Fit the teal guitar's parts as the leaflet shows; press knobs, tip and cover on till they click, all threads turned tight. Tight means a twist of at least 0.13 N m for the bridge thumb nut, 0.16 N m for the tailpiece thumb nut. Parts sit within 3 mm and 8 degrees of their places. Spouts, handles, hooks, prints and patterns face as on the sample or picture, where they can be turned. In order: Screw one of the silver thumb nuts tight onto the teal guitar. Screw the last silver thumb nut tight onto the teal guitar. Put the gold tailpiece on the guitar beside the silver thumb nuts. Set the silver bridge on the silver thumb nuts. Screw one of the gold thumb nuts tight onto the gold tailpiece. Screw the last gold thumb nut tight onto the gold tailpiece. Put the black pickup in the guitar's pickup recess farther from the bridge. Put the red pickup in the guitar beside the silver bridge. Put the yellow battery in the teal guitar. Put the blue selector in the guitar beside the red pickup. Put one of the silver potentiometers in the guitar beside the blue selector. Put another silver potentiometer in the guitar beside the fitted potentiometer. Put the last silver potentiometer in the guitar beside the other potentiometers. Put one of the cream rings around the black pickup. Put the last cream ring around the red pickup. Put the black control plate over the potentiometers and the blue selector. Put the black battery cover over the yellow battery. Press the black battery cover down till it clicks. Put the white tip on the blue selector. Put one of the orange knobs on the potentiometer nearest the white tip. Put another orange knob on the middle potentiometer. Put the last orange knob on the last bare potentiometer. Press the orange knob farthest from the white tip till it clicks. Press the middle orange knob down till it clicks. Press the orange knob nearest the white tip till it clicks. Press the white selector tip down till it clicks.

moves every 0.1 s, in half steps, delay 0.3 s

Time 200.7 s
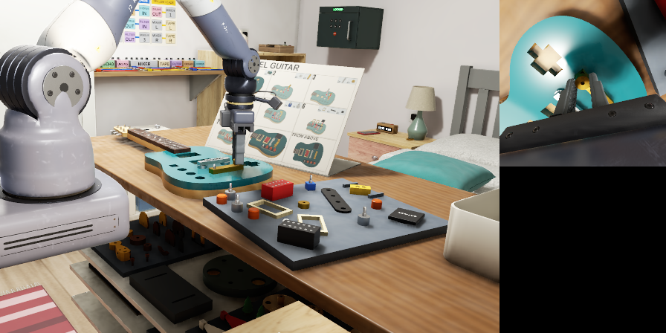C515 R500574535500600500511500401022e463454492

R499502502500606500500
R499502502500606500500
R499502502500606500500
R499502502500606500500
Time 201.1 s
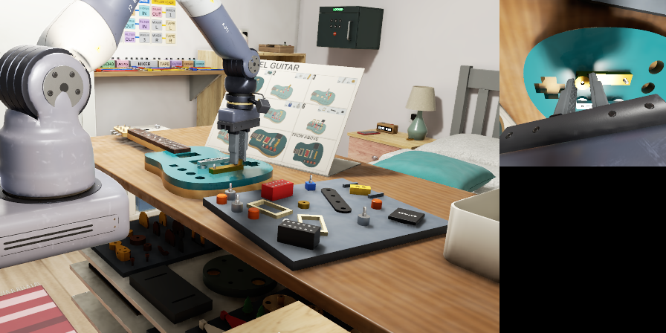C515 R500574535499600500435499424022e463454492

R499502502500606500500
R499502502501588498500
R499502502501568498500
R499502502500540500500
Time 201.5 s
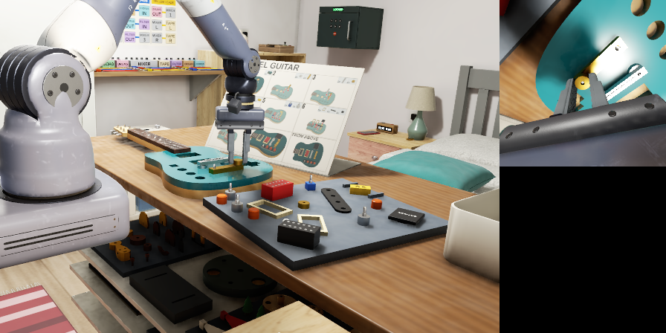C515 R500574535499600500400499495022e463454492

hold
hold
R499502502500500500510
R499502502500500500509
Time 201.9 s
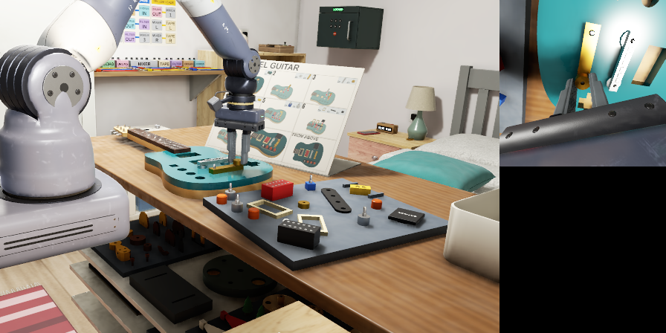C515 R500574535499600500411499545022e463454492

hold
hold
R498502499500494500500
R498500499500472500500
